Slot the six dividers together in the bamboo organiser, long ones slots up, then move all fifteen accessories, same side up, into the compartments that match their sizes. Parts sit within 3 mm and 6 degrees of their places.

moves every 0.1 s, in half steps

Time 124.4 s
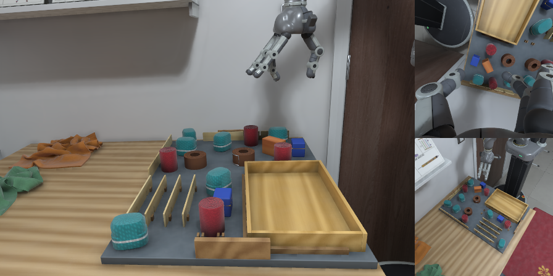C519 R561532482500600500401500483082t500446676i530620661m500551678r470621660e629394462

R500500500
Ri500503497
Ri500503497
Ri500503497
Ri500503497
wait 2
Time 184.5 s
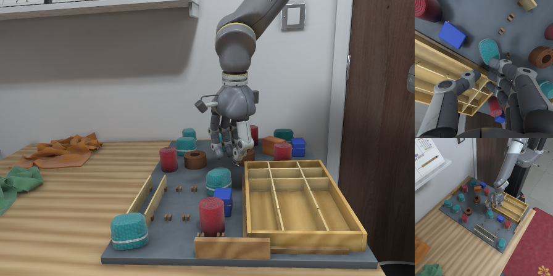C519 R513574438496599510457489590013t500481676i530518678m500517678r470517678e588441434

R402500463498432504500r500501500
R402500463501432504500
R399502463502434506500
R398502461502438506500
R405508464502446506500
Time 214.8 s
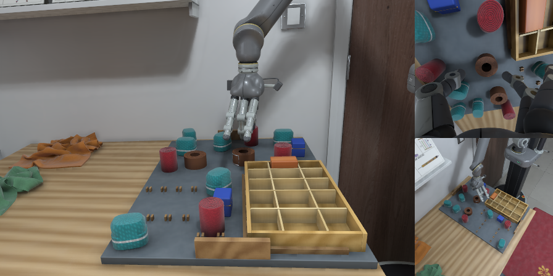C519 R526575491497600500461498408081t500447676i530624657m500551678r470623659e600438490

R433500607503528505500
R435502606502526506500
R444512592502520506500
R456522569502514503500
R474526540
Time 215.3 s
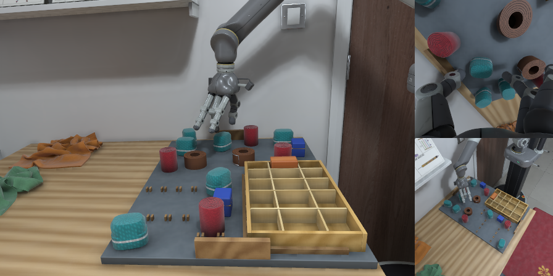C519 R509577518494600502442498419082t500447676i530624657m500551678r470623659e593452499

R489526515501502502500
R498516504
hold
hold
hold
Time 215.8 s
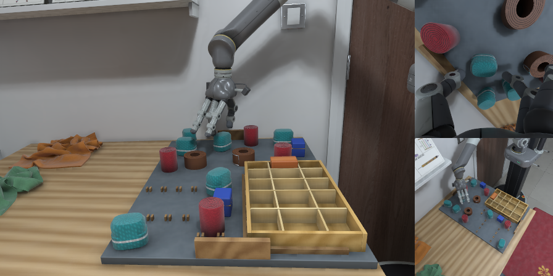C519 R508581520493600502441498419082t500447676i530624657m500551678r470623659e591455500

R501508497501500502500
R501516494
R502524496
R502526499
R500522500
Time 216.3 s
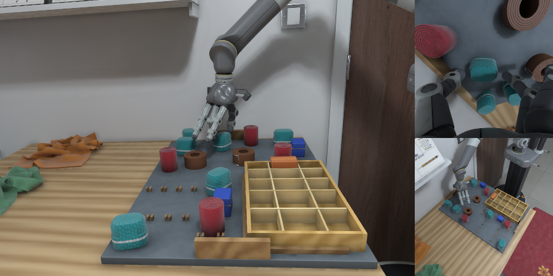C519 R508586519493600502441498419082t500447676i530624657m500551678r470623659e590457500

R500512500t500505500m500496500r500502498
R500506500t500512500m500488500
Rt500512500m500488500
Rt500502500m500497500r500502498
Rt500505500i500496504m500492499r500500499
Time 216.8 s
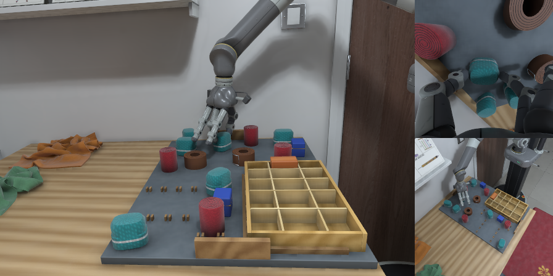C519 R508588519493600503441498419066t500454676i530624657m500544678r470622660e590458500

Rt500510498i500493506m500484497r500496503
Rt500513498i500493506m500480496r500493505
Ri500492506r500494505
Rt500515498i500492506m500478496r500496503
Ri500492506r500498501
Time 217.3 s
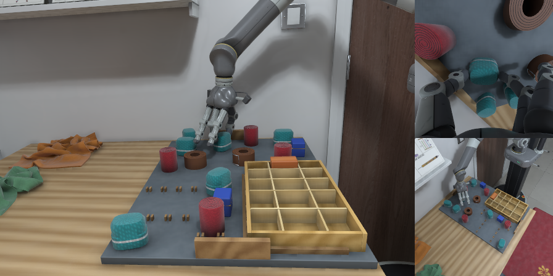C519 R508588519493600503441498419064t500455676i530615665m500542678r470610669e590458500

Ri500492505
R500498500i500492505
R500484500i500492505r500502498
R501464497i500492505
R503440493500502500500
